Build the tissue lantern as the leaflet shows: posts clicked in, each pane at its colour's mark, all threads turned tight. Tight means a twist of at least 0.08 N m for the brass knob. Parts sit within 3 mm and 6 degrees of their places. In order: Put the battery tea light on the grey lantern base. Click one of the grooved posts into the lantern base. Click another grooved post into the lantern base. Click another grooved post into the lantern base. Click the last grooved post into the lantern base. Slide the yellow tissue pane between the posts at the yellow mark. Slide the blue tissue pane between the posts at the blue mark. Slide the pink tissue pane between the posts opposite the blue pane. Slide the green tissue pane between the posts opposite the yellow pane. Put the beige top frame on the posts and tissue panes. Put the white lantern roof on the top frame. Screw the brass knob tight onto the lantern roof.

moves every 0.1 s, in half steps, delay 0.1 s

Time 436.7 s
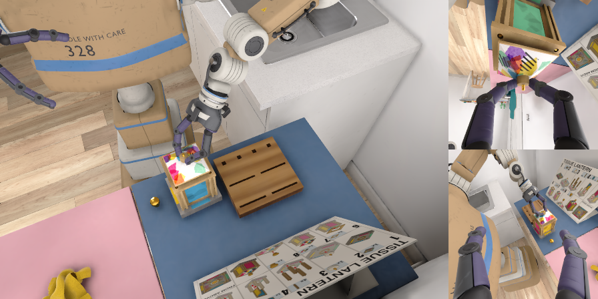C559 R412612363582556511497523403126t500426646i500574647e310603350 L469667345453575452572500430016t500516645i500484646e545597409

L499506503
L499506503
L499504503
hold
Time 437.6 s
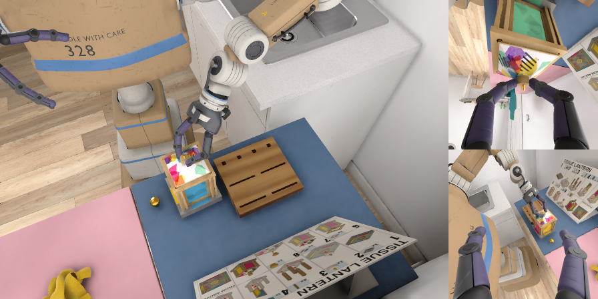C559 R412612363582556511497523403126t500426646i500574647e310603350 L469669345453574452572500430018t500517646i500483646e545598408

Lt500508500i500493500
Lt500508500i500492500
Lt500505500i500495500
hold
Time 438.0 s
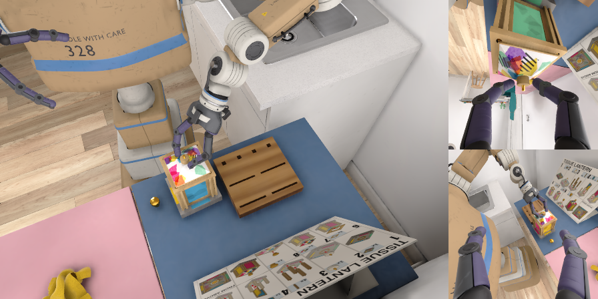C559 R412612363582556511497523403126t500426646i500574647e310603350 L469669345453575452572500430033t500525646i500476646e545598408

hold
L499496503
L499484503t500503500i500497500
L499464503
L496454500502498499500
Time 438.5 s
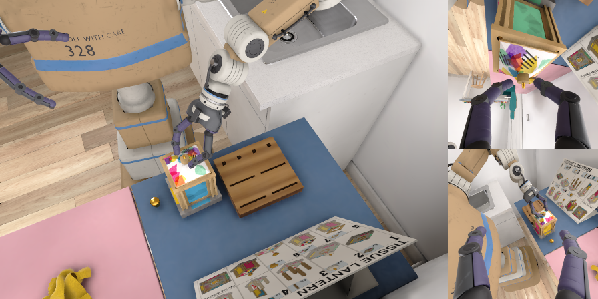C559 R412612363582556511497523403126t500426646i500574647e310603350 L469667345453575452572500430037t500527646i500474646e545598409

L488454500505494497500
L481468496513488494500
L470486491519482492500e441446450
L462498489522476490500
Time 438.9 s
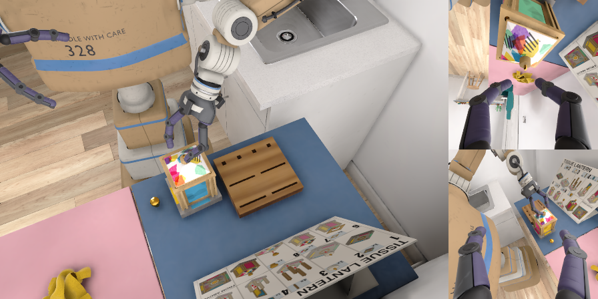C559 R412612363582556511497523403126t500426646i500574647e310603350 L466660344458579455576503435040t500529646i500472646e541590407

L459502488524474489500
L460502490524474489500
L462504489524474489500
L462504489524474489500
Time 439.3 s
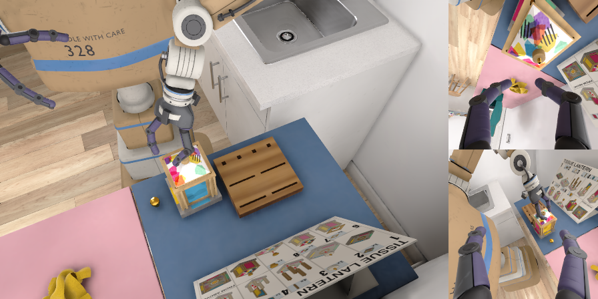C559 R412612363582556511497523403126t500426646i500574647e310603350 L458661341473589463587507452040t500529646i500472646e524580394

L462502489524474489500
L464502488524474489500
L462504486524476489500
L464506488524476489500
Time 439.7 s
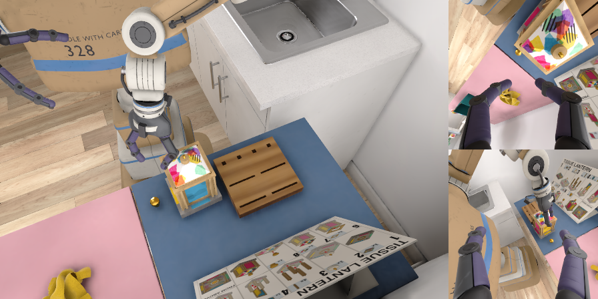C559 R412612363582556511497523403126t500426646i500574647e310603350 L450662338487596477595506471040t500529646i500472646e505577385

L465506490524474489500
L466518488522476490500
L469538489521478491500
L478558493515484493500
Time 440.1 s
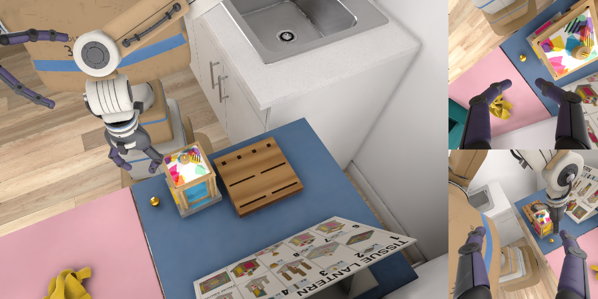C559 R411612363582556511497523403126t500426646i500574647e310603350 L442666336497600494599502489040t500529646i500472646e485580379

L488574496508490497500
L496580500502496499500
L501582502
L501582502e493552485
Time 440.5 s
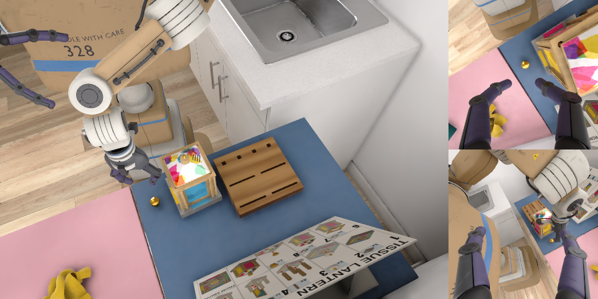C559 R412612363582556511497523403126t500426646i500574647e310603350 L440683335500600500600500496040t500529646i500472646e475592374

L502582503
L502572503
L502552503e497550492
L502534503
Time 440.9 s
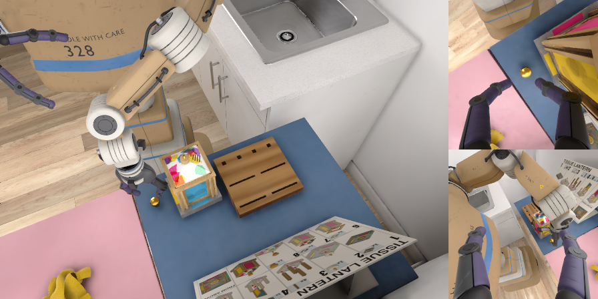C559 R411612363582556511497523403126t500426646i500574647e310603350 L440700335500600500600500496040t500529646i500472646e474603372

L502518503
L501506502
hold
L502498503
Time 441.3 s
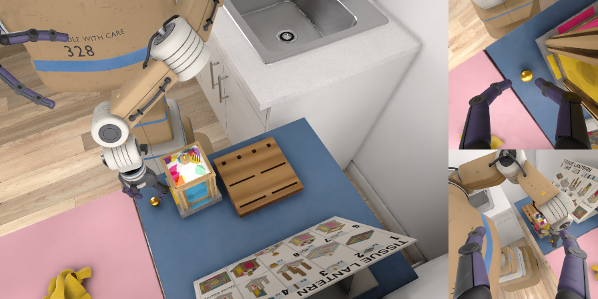C559 R411612363582556511497523403126t500426646i500574647e310603350 L440704335500600499600500496040t500529646i500472646e474608371

hold
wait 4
L504498502
L505498504
hold
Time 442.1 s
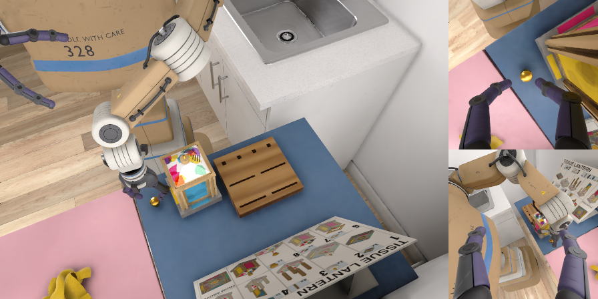C559 R411612363582556511497523403126t500426646i500574647e310603350 L440704335500600499600500496040t500529646i500472646e474608371

hold
hold
L504508502503498501500
L508520502e498532497
L508526502
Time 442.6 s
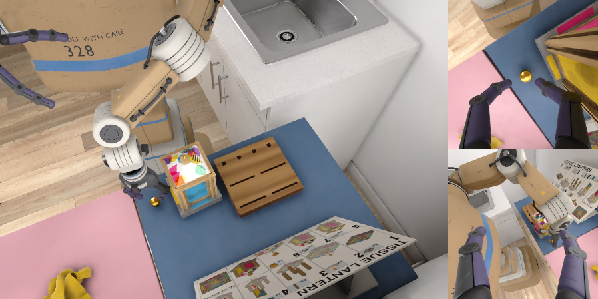C559 R411612363582556511497523403126t500426646i500574647e310603350 L440705335500600500600500497040t500529646i500472646e474609371

L506526501500500500500
L502520503
L500514504
hold
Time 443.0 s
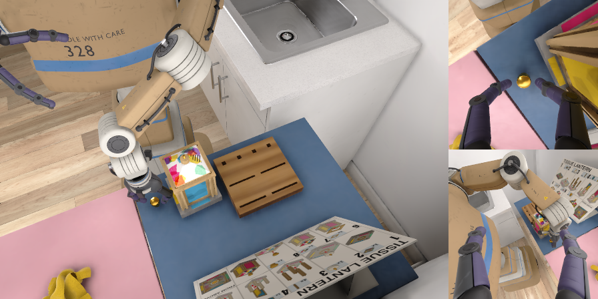C559 R412612363582556511497523403126t500426646i500574647e310603350 L441711335500600501600500497040t500529646i500472646e474615371

L502500503
L502498503t500496500i500504500
hold
Lt500496500i500504500
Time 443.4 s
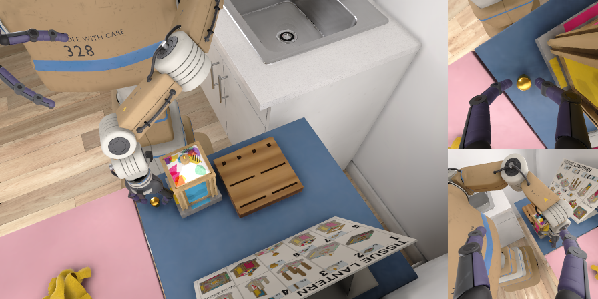C559 R411612363582556511497523403126t500426646i500574647e310603350 L441712335500600501600500497037t500527646i500474646e474615371

Lt500496500i500504500
Lt500496500i500504500
Lt500496500i500504500
Lt500496500i500504500
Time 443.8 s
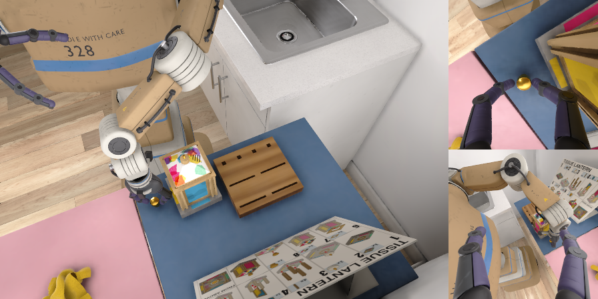C559 R411612363582556511497523403126t500426646i500574647e310603350 L441712335500600501600500497027t500522646i500478646e474615371

Lt500496500i500504500
Lt500497499i500505499
Lt500487495i500519492
Lt500479490i500532484
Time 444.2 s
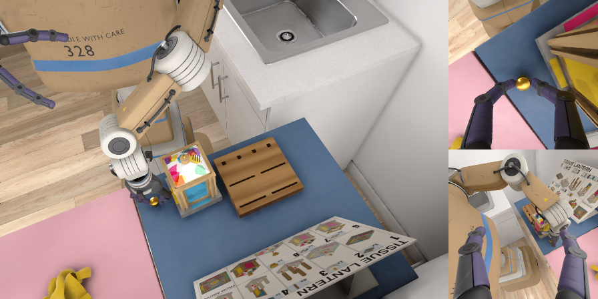C559 R411612363582556511497523403126t500426646i500574647e310603350 L441712335500600501600500497024t500520646i500480647e474615371

Lt500476488i500535481
Lt500476489i500535482
hold
hold
L502474503
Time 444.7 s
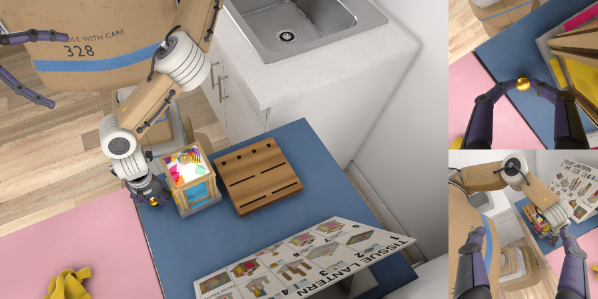C559 R411612363582556511497523403126t500426646i500574647e310603350 L441712335500600501600500497020t500518645i500482646e474615371

L502446503
L502418503
L500400504
L502388503
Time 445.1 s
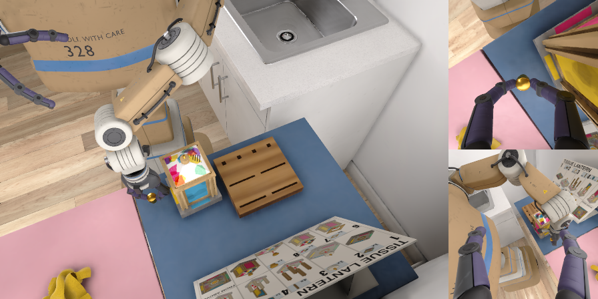C559 R412612363582556511497523403126t500426646i500574647e310603350 L441702334500600500600500497020t500518645i500482646e476609371

L503386505
L507386507502498499500e497426521
L515392509502494499500e501422528
L534400516500484500500e522424531
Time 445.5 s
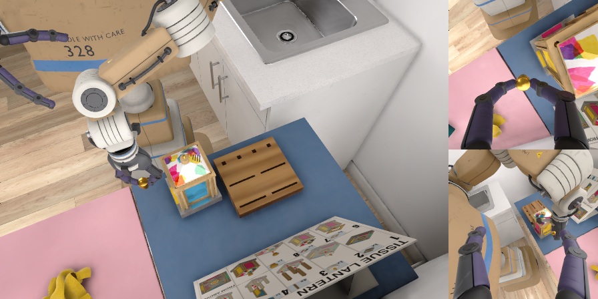C559 R411612363582556511497524403126t500426646i500574647e310603350 L442678335500600500600500497020t500518645i500482646e477593374

L556412523500474500500e547432532
L572436530501468502500e563446531
L579454534501464502500e570458531
L576470532500464500500e565474527
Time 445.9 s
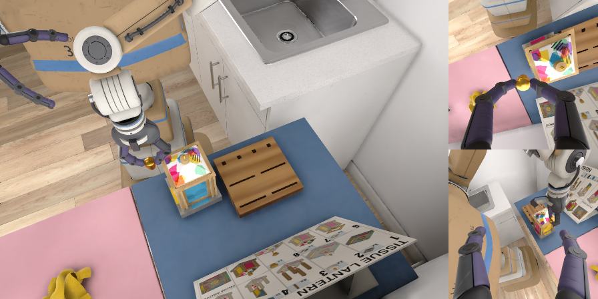C559 R411612363582556511497523403126t500426646i500574647e310603350 L452659339499600500599501515020t500518645i500482646e488577381

L567478530500468500500e557482525
L545494521502480499500e534490516
L524506511502490499500e512498504
L510510505502494499500e504502500
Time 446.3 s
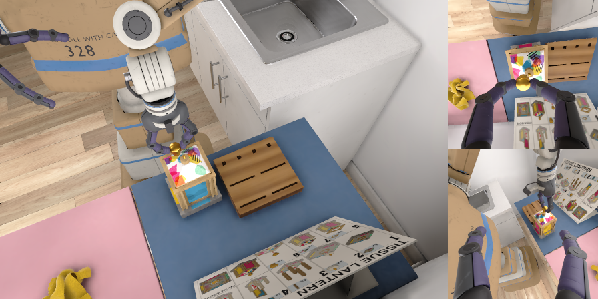C559 R412612363582556511497523403126t500426646i500574647e309603350 L466656344499600499593501536020t500518645i500482646e501573387

L505508504
L503502505
L503500505
hold
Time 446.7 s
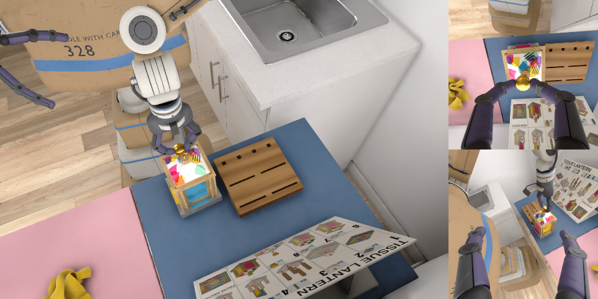C559 R411612363582556511497524403126t500426646i500574647e309603350 L467657345500600500592500538020t500518645i500482646e501573387

hold
hold
L506504501498498501500
L510512501498498504500
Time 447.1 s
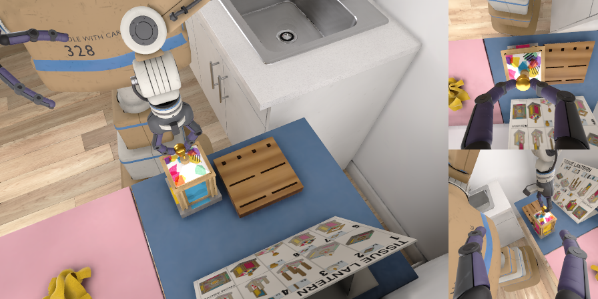C559 R412612363582556511497523403126t500426646i500574647e310603350 L467658345500600500592500538020t500518645i500482646e502573387

L510508501
L507502503
L500502504
L499504503
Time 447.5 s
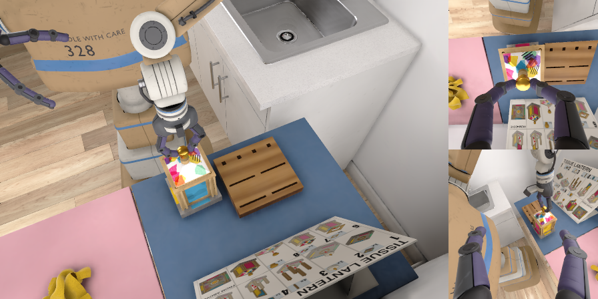C559 R412612363582556511497523403126t500426646i500574647e310603350 L469660344498600499592502539020t500518645i500482646e504574387

L499504503
L502504503
L502504503
L501502502
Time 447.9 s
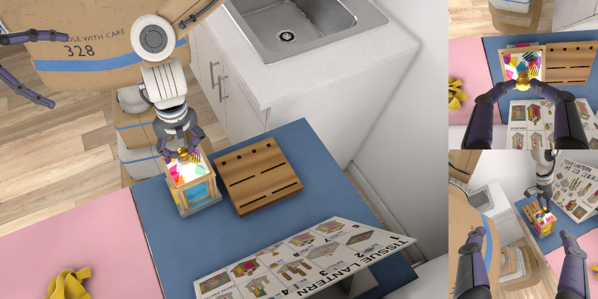C559 R412612363582556511497523403126t500426646i500574647e310603350 L469661345498600499592502539020t500518645i500482646e504575386

hold
hold
L502502503500546500500
L501502502500592500500
L501502502500610500500
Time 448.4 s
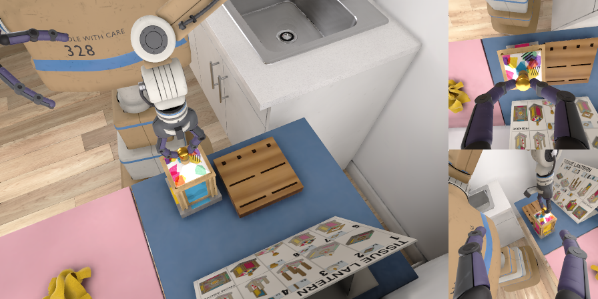C559 R412612363582556511497523403126t500426646i500574647e310603350 L469661345498600500596502527020t500518645i500482646e504575386

L501502502500612500500e480484506
L501500502500610500500
L501502502500610500500
L501502502500610500500
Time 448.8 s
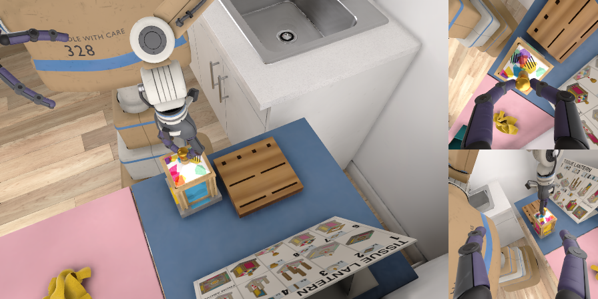C559 R412612363582556511497523403126t500426646i500574647e310603350 L469661344499600501586502448020t500518645i500482646e500571388

L502500503499610498500e486494500
L500500504499612498500e492502495
L499502503500610500500
L501502502500610500500e493502497
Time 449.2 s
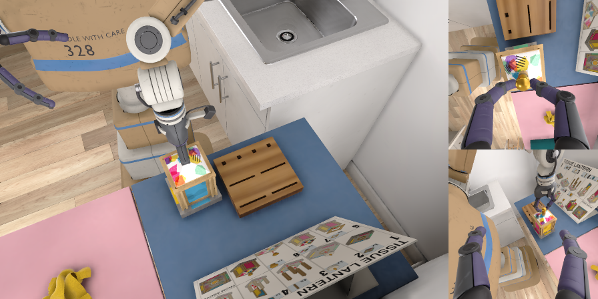C559 R411612363582556511497523403126t500426646i500574647e310603350 L469662344501600501520501402020t500518645i500482646e498570388

L502500503500612500500
L502500503500610500500e496502498
L499502503500612500500e500506496
L499498503499608498500
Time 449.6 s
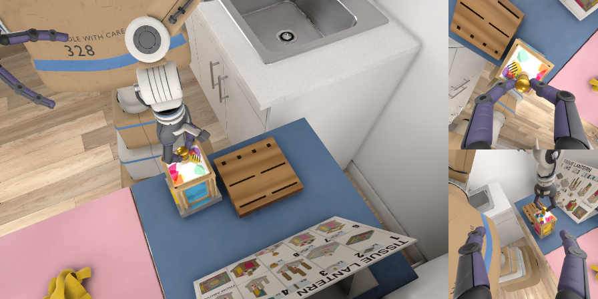C559 R411612363582556511497523403126t500426646i500574647e310603350 L469662344501600501442502419020t500518645i500482646e497569389

L500496504499608498500e502502499
L500496504500610500500
L502498503500610500500e504502500
L502496503500612500500
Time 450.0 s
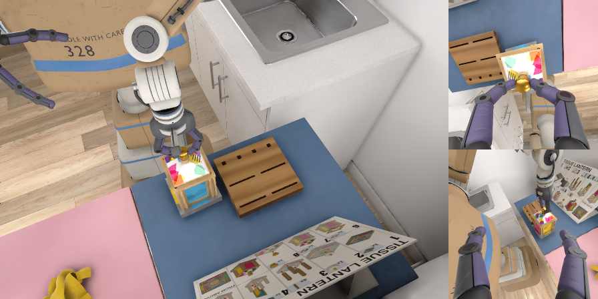C559 R411612363582556511497523403126t500426646i500574647e310603350 L468662344502600499401502486020t500518645i500482646e497569389

L502496503500608500500e506502498
L502496503500608500500
L502498503500602500500t500483493i500527488
L502498503500566500500t500494498i500510497
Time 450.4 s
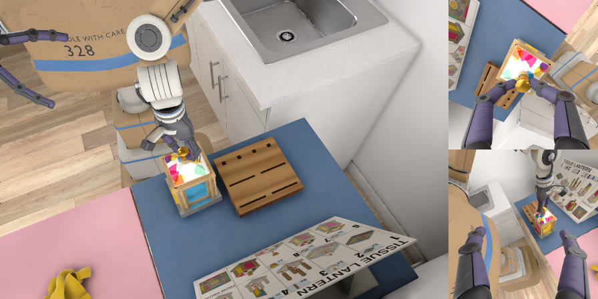C559 R412612363582556511497523403126t500426646i500574647e309603350 L468662344501600498422502563020t500518645i500482646e498568389

L502496503500522500500t500501500i500499500
Lt500503500i500497500
Lt500503500i500496500
hold
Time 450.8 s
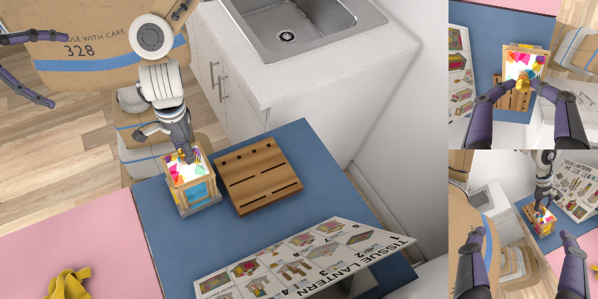C559 R411612363582556511497523403126t500426646i500574647e309603350 L468662344500600498444502583024t500520645i500480646e497567390

hold
Lt500502500i500498500
Lt500502500
Lt500502500
L499496503500494500500t500502500i500499500
L499496503500456500500
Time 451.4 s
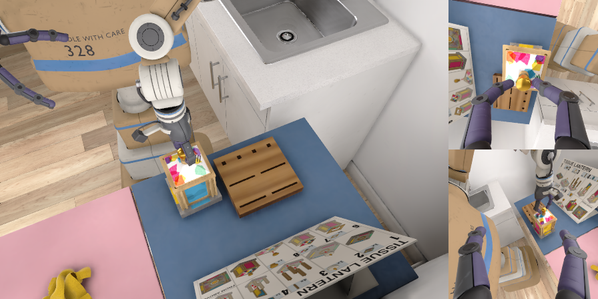C559 R412612363582556511497523403126t500426646i500574647e310603350 L468662344500600498443502582031t500524645i500476646e497567390

L502498503498414501500
L502498503498394501500
L501498502500394500500
L501498502500394500500
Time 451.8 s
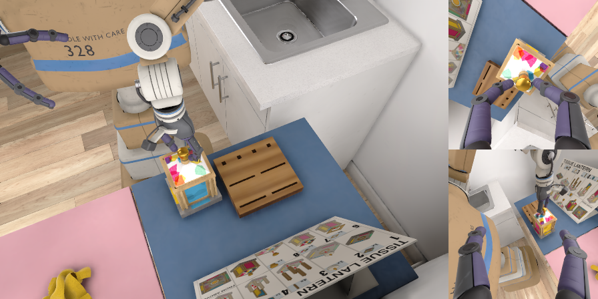C559 R412612363582556511497523403126t500426646i500574647e310603350 L469662344501600498409502542033t500525645i500475646e499569389

L501498502500392500500
L500498504500394500500
L502498503500392500500
L502498503500392500500
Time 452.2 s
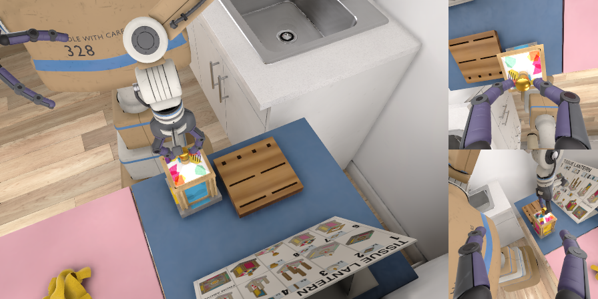C559 R412612363582556511497523403126t500426646i500574647e310603350 L468662344502600500407502463033t500525645i500475646e501574386

L502498503498392501500e503516491
L502498503498392501500e501506497
L500498504500390500500
L500498504501394502500e498504497
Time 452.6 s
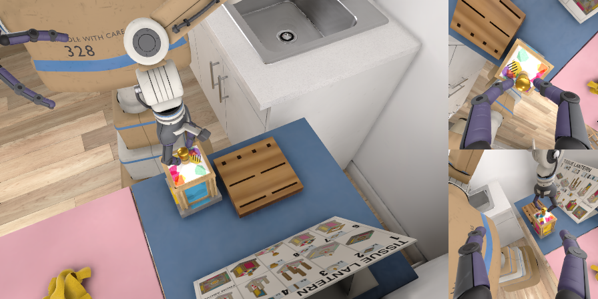C559 R412612363582556511497523403126t500426646i500574647e310603350 L469662344501600501463501407033t500525645i500475646e502576385

L501498502501394502500
L502496503500392500500e503504498
L502498503500392500500e503500501
L502498503500392500500
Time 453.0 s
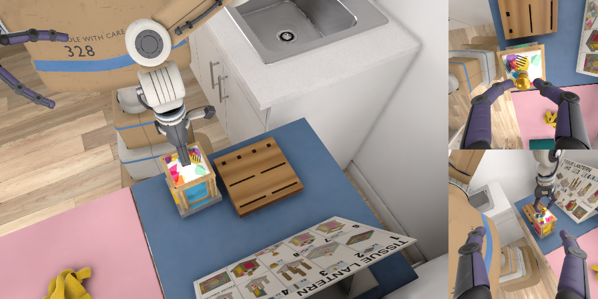C559 R412612363582556511497523403126t500426646i500574647e310603350 L469662344500600502541502409033t500525645i500475646e503577384

L502498503500392500500e504502500
L502498503500392500500e501498502
L500498504500390500500e501498502
L499498503498392501500
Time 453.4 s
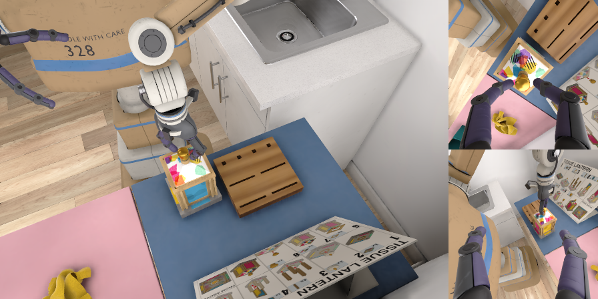C559 R412612363582556511497523403126t500426646i500574647e310603350 L469662344499600501595502468033t500525645i500475646e504577385

L499498503498392501500e504502500
L502498503501394502500
L500496504501390502500t500496500i500504500e498498501
L500498504500392500500
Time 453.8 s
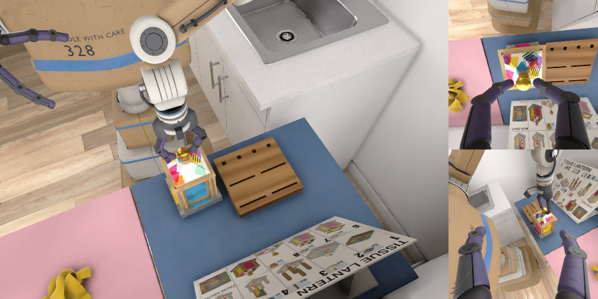C559 R412612363582556511497523403126t500426646i500574647e309603350 L469662344498600499589502546033t500525645i500475646e506578385

L500498504500400500500t500496501e499502498
L502498503498436501500t500496501i500504501
Lt500496500i500504500
L499498503500496500500t500497500i500505500
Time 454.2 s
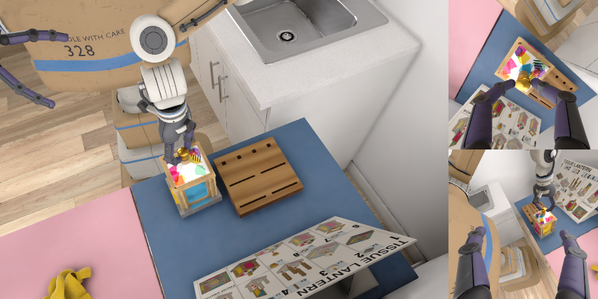C559 R412612363582556511497523403126t500426646i500574647e310603350 L469662345499600498540502591025t500521646i500479646e506578385

Lt500494498i500508497
Lt500485494i500522491
L502498503t500475488i500533482
L502498503t500474487i500535480
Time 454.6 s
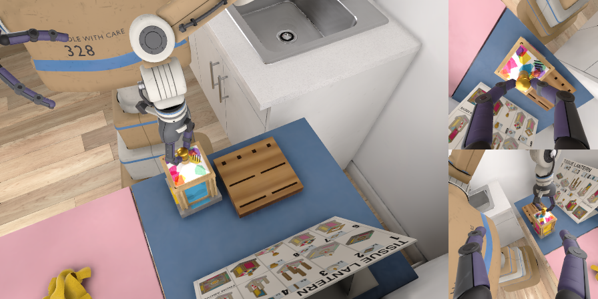C559 R412612363582556511497523403126t500426646i500574647e310603350 L468662344499600498539502592022t500519646i500481646e506578385

Li500535481
hold
L501498502500524500500
L501498502500568500500
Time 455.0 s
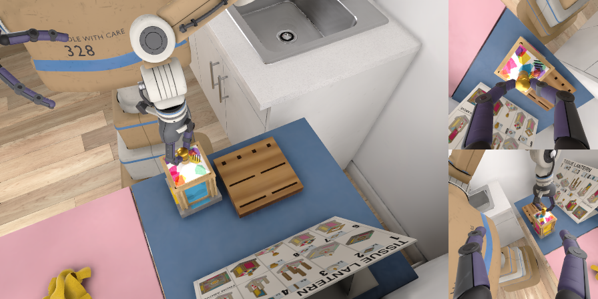C559 R412612363582556511497523403126t500426646i500574647e310603350 L469662345499600498539502592020t500518645i500482646e506578385

L502498503500598500500e488484508
L502498503500608500500
L502498503500610500500
L501500502500608500500
